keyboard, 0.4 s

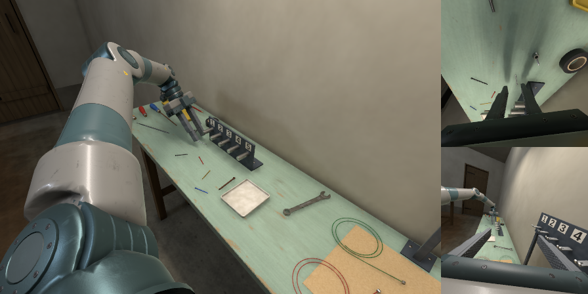R 408 197 93, -34 11 93, 93 -12 35, 128. L -87 499 761, 48 82 -30, 53 0 85, 36. Camera 537, 0 59 81, 100 0 0

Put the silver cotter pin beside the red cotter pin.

L> d23 f18 s5 l1 x18
